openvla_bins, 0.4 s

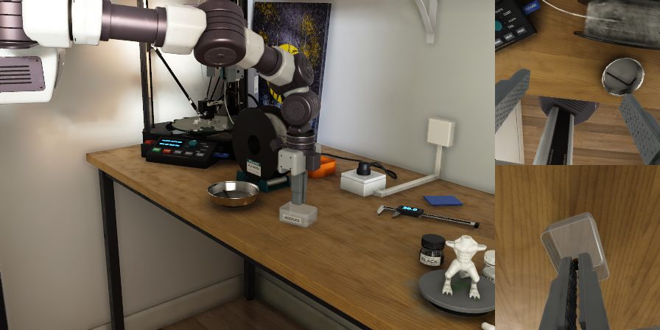R 117 92 1274, 0 96 29, 61 -23 76, 6. L -71 -239 1471, 0 96 29, 50 25 -83, 104. Camera 1252, 0 -96 -29

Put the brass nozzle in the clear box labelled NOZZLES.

128 150 136 128 128 128 0 128 128 128 128 128 128 255
